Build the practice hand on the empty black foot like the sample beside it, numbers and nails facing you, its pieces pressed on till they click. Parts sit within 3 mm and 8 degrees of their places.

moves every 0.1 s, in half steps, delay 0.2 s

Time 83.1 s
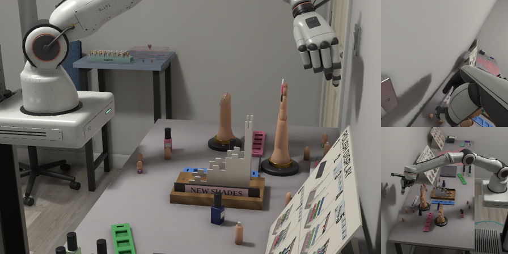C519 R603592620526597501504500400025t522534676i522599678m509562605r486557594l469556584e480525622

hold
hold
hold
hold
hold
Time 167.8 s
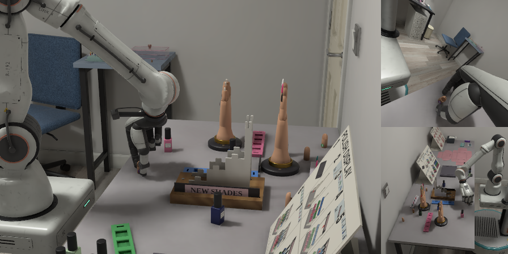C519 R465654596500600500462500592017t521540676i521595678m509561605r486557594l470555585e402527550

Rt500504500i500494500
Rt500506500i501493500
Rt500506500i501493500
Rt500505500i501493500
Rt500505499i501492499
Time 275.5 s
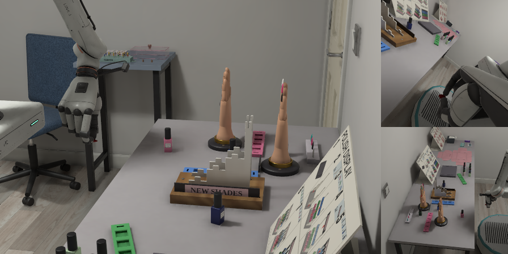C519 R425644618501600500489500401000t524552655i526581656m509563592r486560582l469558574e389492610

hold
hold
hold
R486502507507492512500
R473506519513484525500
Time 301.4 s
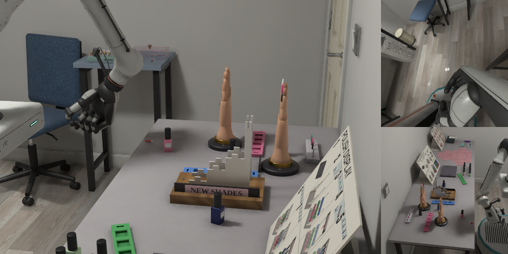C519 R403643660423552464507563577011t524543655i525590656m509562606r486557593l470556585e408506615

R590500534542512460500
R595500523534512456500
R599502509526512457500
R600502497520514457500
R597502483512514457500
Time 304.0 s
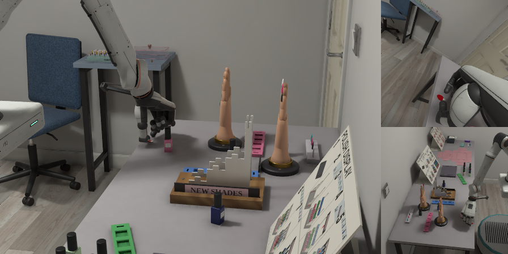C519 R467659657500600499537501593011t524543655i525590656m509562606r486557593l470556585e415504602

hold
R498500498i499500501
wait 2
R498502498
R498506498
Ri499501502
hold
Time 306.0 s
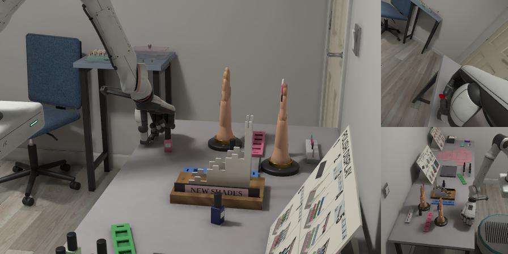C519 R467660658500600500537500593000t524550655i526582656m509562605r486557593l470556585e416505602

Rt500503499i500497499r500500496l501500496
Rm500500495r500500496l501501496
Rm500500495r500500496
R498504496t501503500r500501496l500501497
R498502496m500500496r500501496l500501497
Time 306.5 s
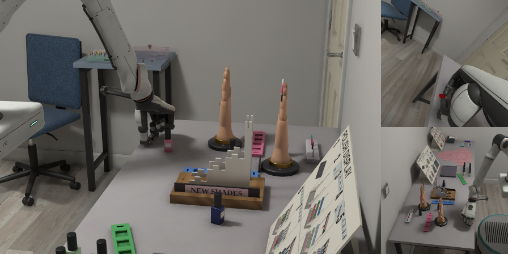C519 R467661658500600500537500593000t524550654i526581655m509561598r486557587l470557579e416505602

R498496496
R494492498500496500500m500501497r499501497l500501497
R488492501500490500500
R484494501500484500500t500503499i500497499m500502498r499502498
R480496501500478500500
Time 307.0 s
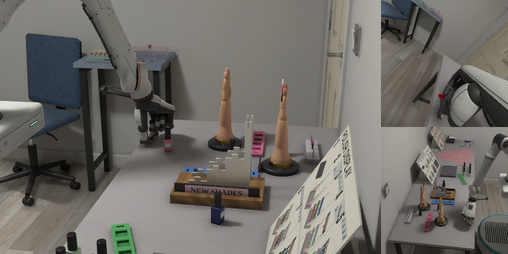C519 R466660658500600500535500594000t525551654i526581656m509562593r486558583l469558575e415505602

R480498503500478500500
R484502503500482500500
R488504501
R494506498502496502500
R498506498
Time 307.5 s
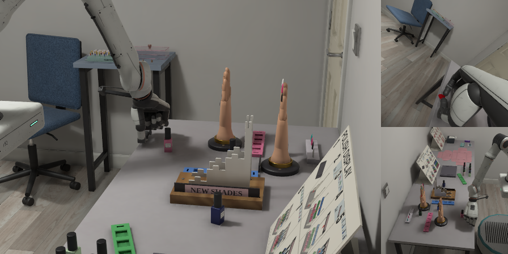C519 R462660658500600500518500598000t524551655i526580656m509563592r485559582l469558574e416505602

R498504498500500500500
hold
hold
hold
Rt500501500i500499500
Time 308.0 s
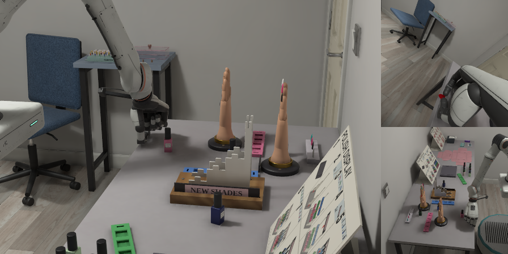C519 R462660659500600500517500599000t524551654i526580656m509563592r485559582l469558574e416506602

R498502498t500499500i500501500
Rt500498500i500502500
Rt500497500i500503500
Rt500497500i499503500
Rt500494500i499507500m500499502r500499502l500499502
R502490498t500492501i498509501m500499507r500497504
R506476498t500493501i498508502m500499510r500498509l501496505
R512466497t500498500i499503501m500500508l501498507
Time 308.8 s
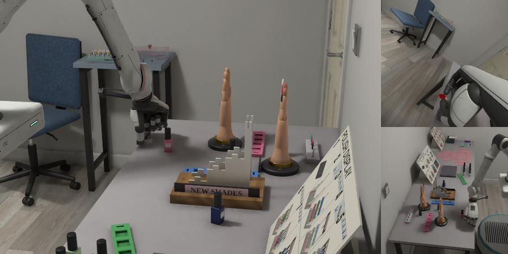C519 R462660658500600500517500599010t524544654i525588656m509562595r486558584l469557576e416506602

R518466495t500501500i500499500m500500506
R522468495r500500503l500501504
R520472495m499500503r500500503l501500502
R512480495t500501500l501500502
R504488496
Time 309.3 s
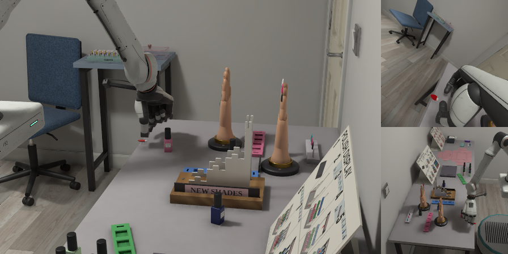C519 R467652658500600500517500598012t524543655i525591657m509562604r486557592l469555583e414502599

R500494498
hold
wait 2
Rt500498503i499503505
Rt500487514i497517516
Rt499465522i496539521
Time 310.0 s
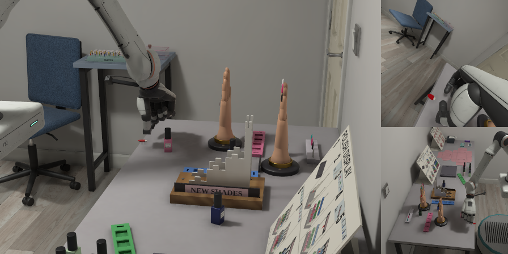C519 R468651657500600500517500599013t524543655i524591658m508562605r486557594l470555584e413502599

Rt500455518i497544514
Rt499457506i500536503
Rt498475499i501519498
Rt497488497
Rt499496499
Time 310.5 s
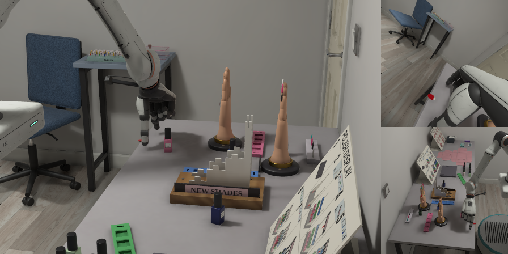C519 R468651657500600500517500599097t522486676i521647677m508562605r486557594l470555584e413502599

Rt500499500
R490496502500500502500t500508501i500495501
R470496509500498510500t500513501i500490501
R447494517499496520500i500489501
R425494522495496530500t500511500i500492499
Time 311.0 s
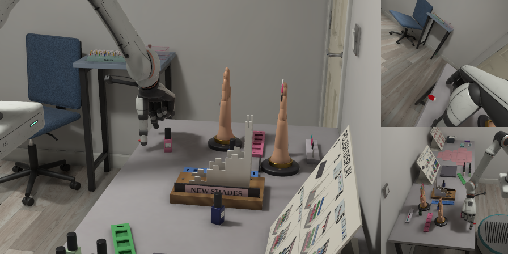C519 R463651659495600500516501599083t522495677i521637679m508562605r486557594l470555584e413501599

R409496520492498536500t499513500i500492499
R403498515488498539500t500514500i500490499
R400500505484498539500t500513500i500489500
R400500497480498539500t500512500i500487500
R399500489476498541500t500510500i500487500
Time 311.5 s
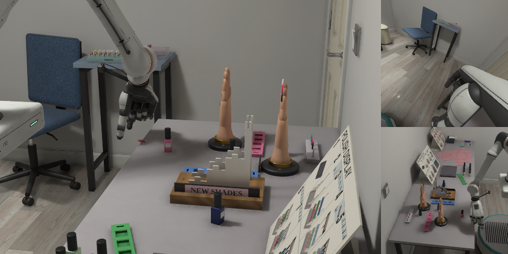C519 R441650662467594491512514598059t521512677i521623678m508562605r486557594l470555584e411502604

R403500481470500539500t500510500i500488500
R405504473462500538500t500509500i500488500
R406506462456500534500t500509500i500488500
R414504454451502530500t500509500i500488500
R423504448445502525500t500509500i500488500
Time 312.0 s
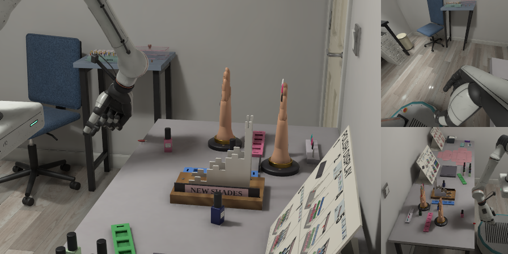C519 R411649654436567462502550587032t521529677i522602678m508562605r486557594l470555584e410505612

R431506443441502521500t500510500i500488500
R445506443441502513500t500510500i500489500
R455506442438500505500t500510500i500494500
R465506442436498499500t500502499i500496499
R475504443438498493500t501515496i502483495m500500497r500501498l500500498
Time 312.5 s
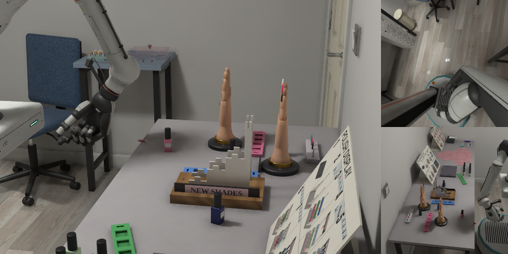C519 R395649637428530437496588548010t521543677i522587678m508562605r486557594l470555584e409511621

R485504445441498485500t500502500i500499500m501500500r500500501l500500501
R492504448443496479500i500503501m500500501r500500501l500500501
R500502452443496475500i499506502r500500501
R508502456447494471500t501512497i502488496m500500497r500500497l501501498
R514500457450492464500t500501500i500502500m500499500r500500499l501500500
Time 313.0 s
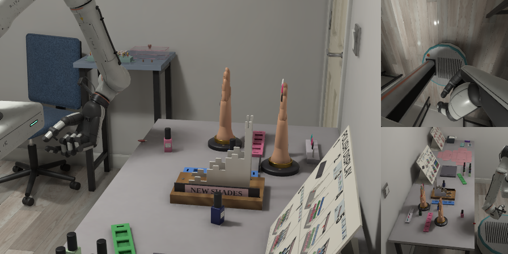C519 R393648623431506428513599495005t522546676i523583678m509562606r486557594l469555585e406518630

R518500463454490460500i499505501m500500501r500500501
R524498467456490456500m500500502
R529498473460488454500r500500501
R533498476464486452500
R531498482472488459500
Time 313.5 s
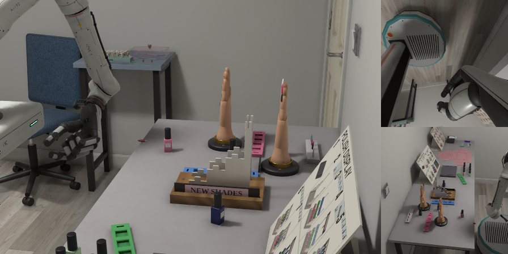C519 R400648614437502422551577461005t521548676i522585678m509562606r486557594l470555585e402523637

R518498489485492477500
hold
hold
hold
R518498495489492479500
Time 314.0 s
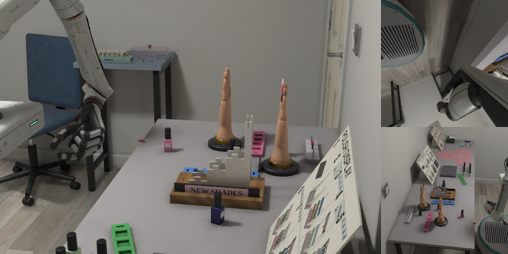C519 R404648612441504419563564457005t521548676i522585678m509562606r486557594l470555585e400525640

R536494492480486455500
R544494496481484443500
R546494500485482443500
R548494506489480442500
R549494512491478444500
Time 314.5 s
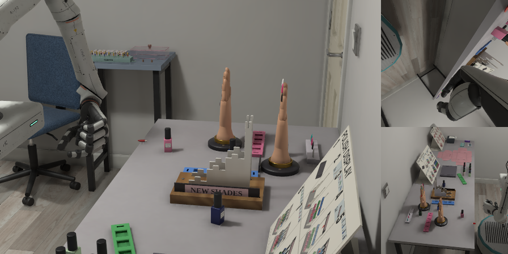C519 R415647611456515411588525460005t521548676i522585678m509562606r486557594l470555585e396528644

R549494518495478444500
R547494524499476442500
R545494530501474444500
R544496534505472446500
R544496540509470445500
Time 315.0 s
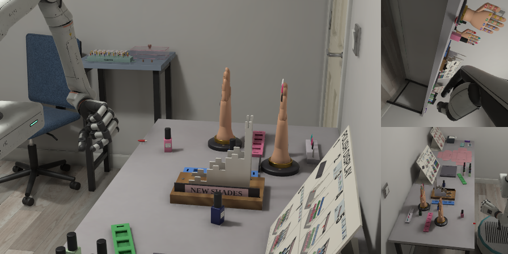C519 R428646617484529406595480477005t521548676i522585678m509562606r486557594l470555585e391533649

R540494544513470445500
R536494550517470447500
R533496553520470451500
R529496557522468453500
R525496561524466453500
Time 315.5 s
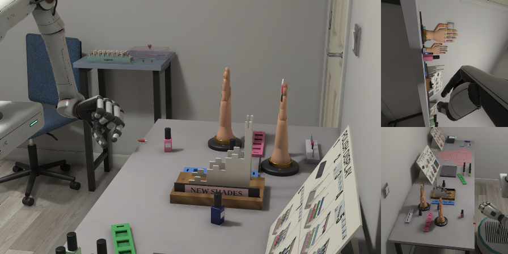C519 R442646632530541414576435496005t521548676i522585678m509562606r486557594l470555585e385539654

R519496565526464455500
R515498565528464459500
R509498568530464461500
R503498564530466465500
R499496554527470473500
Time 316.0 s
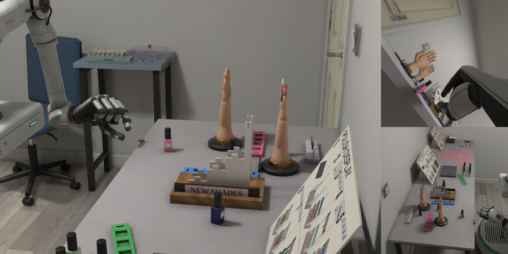C519 R448645649567541438549413496005t521548676i522585678m509562606r486557594l470555585e379547658

R498496538519478481500
R499498520512486489500
R500498506506494496500
hold
hold
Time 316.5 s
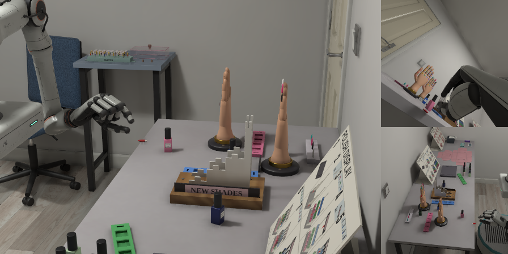C519 R449644660582538457537408489005t521548676i522585678m509562606r486557594l470555585e376550659

hold
R502518500
R504536500
R506542500
R510540500
R516534499
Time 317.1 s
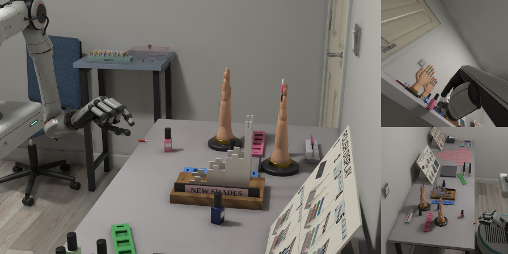C519 R449651660582537457536407489005t521548676i522585678m509562606r486557594l470555585e377557660

R520526497
R520514497
R518506497
R518502495
R516500495
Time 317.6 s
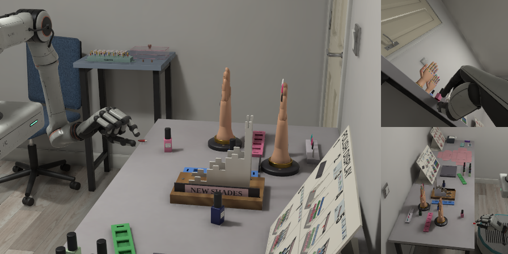C519 R454657660582537457536407489005t521548676i522585678m509562606r486557594l470555585e380563659

R510498498
hold
hold
hold
Rt500505500i500497500
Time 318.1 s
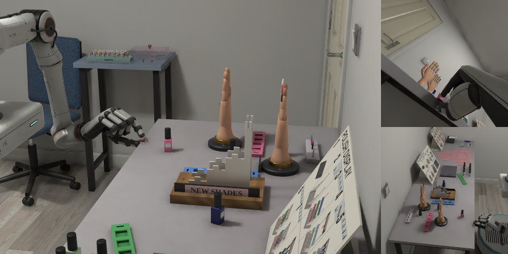C519 R456657660582538457537408489005t521548676i522585678m509562606r486557594l470555585e382563659

hold
Ri500496500
Rt500504500i501496500
hold
Rt500503500i501496500
Rt500504500i500496500
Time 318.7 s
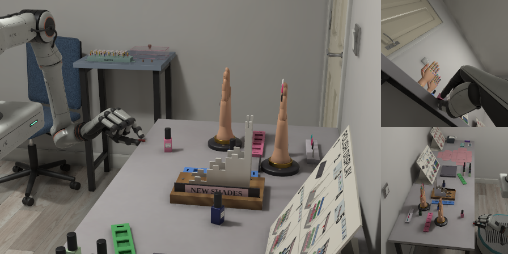C519 R456657660582538458537408489000t522553677i523580678m509562606r486557594l470555585e382563659

Rt500504500i500496500
Rt500505500i500496500
Rt500503499i500498499m500500499r500500499
Rt501507498i501495498m500500497r500500497l500501498
Rt501510496i502491496m500499495r500500496l501500496
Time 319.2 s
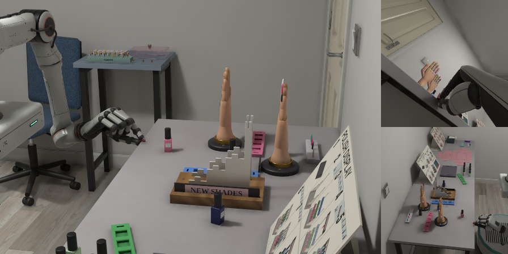C519 R456657660582538458537408489000t521555677i523576679m509562606r486557594l470555585e382563659

Rt501507497i501494498r500500496l501500496
Rt501508497m500500495r500500496l501501496
Rt501504498i500497499m500500495r500500496l501501496
Ri500498499r500501496l500501497
Rt501504499m500500496r500501497l500501497
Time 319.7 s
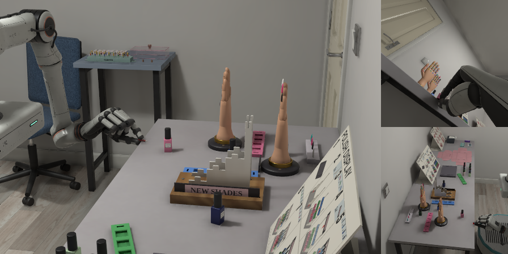C519 R456657660582538458537408489000t521556676i523576678m509562597r486557587l470557578e382563659

Rm500501497
Rm500501498r499502498
hold
hold
R500496498
R500494498
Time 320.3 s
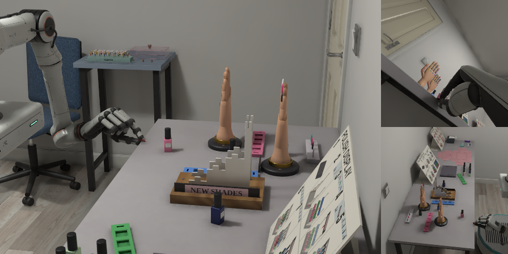C519 R456657660582538458537408489000t521556676i523576678m509563594r486559584l470558576e382563659

R500490498
R502486498
R506480498
R512476495
R524472493t502508498i501497499
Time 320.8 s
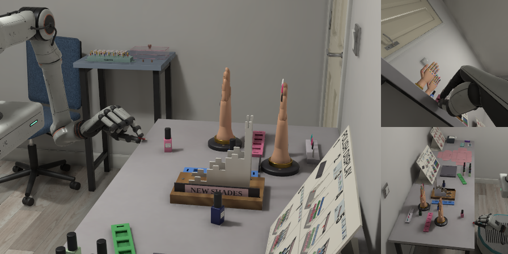C519 R457654660582538458537408489000t521554677i523576677m509563594r486559584l470558576e382560659

R534468490t502511497i501496499m500500498r500501498l500501499
R539472488t503518496m500501497r500501497l500501498
R541478486t505525494i500496499m500501497r500501497l500501497
R537486484t506531493i500496499m500501497r500501497
Rt508536493i500496499r500501498
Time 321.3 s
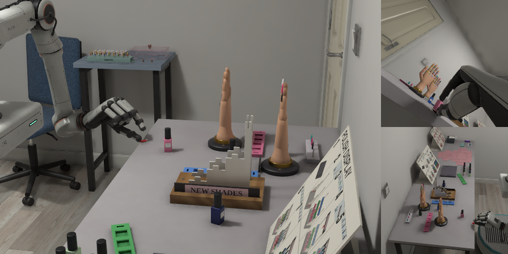C519 R460647661581541458540409488014t514531680i524570676m509563591r486560581l469559574e384552657

Rl500500499
R527498483495500488500m500500499
hold
hold
R502500498500500500500
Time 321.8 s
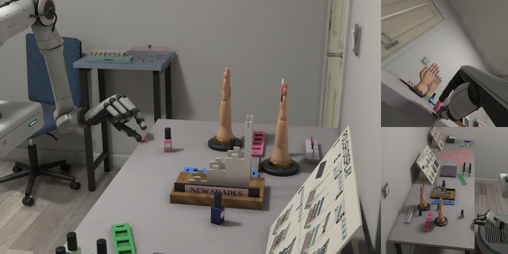C519 R460647661580543458542410487015t514528680i525566675m509564589r486561580l468559572e384550657

hold
hold
Ri501497499r500501499
Rt504512496
R498490498t503505498i500503501l501501499
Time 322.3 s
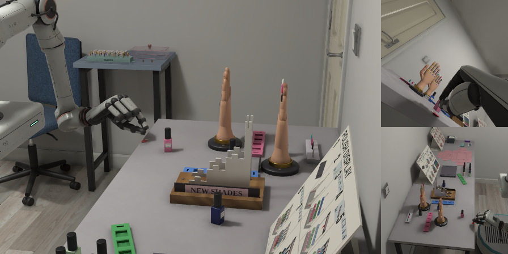C519 R461647660579544458542410486000t518555677i524570676m509564589r486561580l468559572e385549656

R500474498t503504498i500504501m500499503r500499502l501500502
R500456498m500499505r500498504l501499504
R498444498t502503499i500501500m500499505r500498505l501498504
R498440498m500500504l501498503
R498446498r500500502l501499502
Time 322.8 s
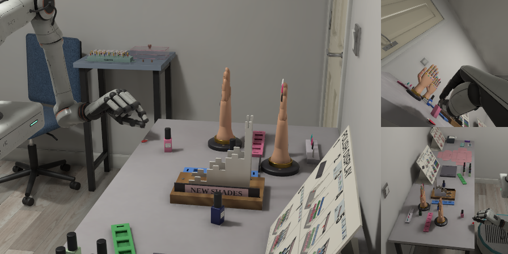C519 R461637660580543459542410487000t520557676i525575678m509563594r486559584l469558576e384542655

R500460498m500500502
Ri500499500
R500496498t501503500r500499501
hold
Ri500498499
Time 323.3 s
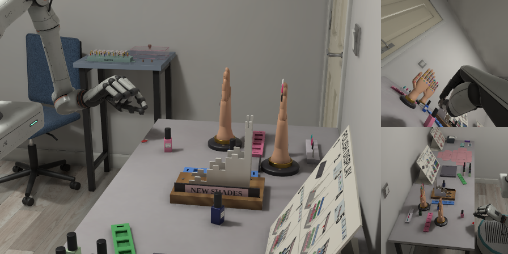C519 R461631660580543458542410487000t520557676i524575678m509563596r486559585l470557577e383535653

Rt501501500i499501500
Rt501487503i498518504m500500501
Rt501468505i497544505m500499504r499500502l501500501
Rt501450503i497556501m500500503r500498504l500499502
Rt501450499i499545497m500500503r500499507l500499506
Rt501460495i501525496m500500503r500499506l500499506
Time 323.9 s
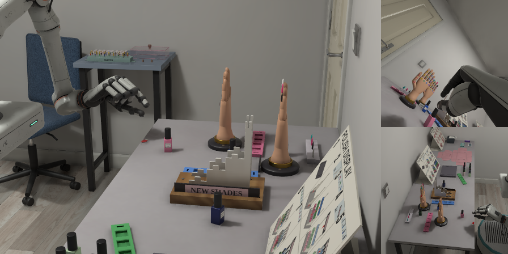C519 R461631660580543458542410487027t521536681i521606683m509562599r486558587l470557578e383535653

Rt500474494i501518495m500500506r500500503l501499504
Rr500500501l501500502
Rt500495499i500507498
R500498496t500506501i500493501
R501498484492508506500t500513502i500485502
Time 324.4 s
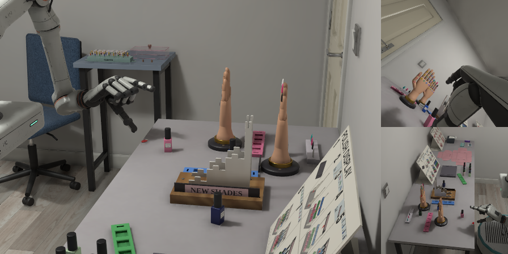C519 R461631660580543458542410487100t521484675i522649676m509562606r486557593l470556585e383535653

R502498466483516515500i500483501
R502498450475526525500t500510500i500487500
R497500440469530531500i500488500
R493502434468532538500t500502498i500487500
R489502434468532542500t500503498i500487500
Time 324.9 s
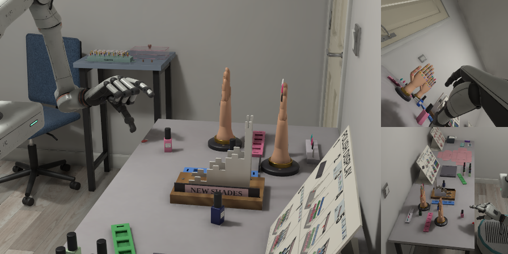C519 R460631652567545441552415493074t522500679i522628678m509562606r486557593l470556585e385531651

R485504439470532541500t500509500i500488494
R481504441470530545500t499513500i500488485
R477506447474528547500t500513500i502488480
R474506449476528549500t500511500i502490485
R470506453480526551500t500510496i502490493
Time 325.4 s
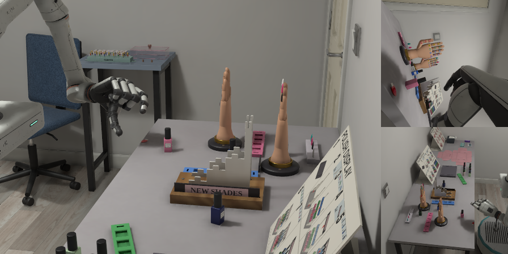C519 R453632632524541412582443496049t521513677i522604663m509562606r486557593l470556585e390527646

R468506457482524551500t500510489i501490499
R466508462485522555500t501512480i500495500
R466508468489520555500t501510482i500496500
R467508472491520557500t501510489
R467508476495518556500t501509497
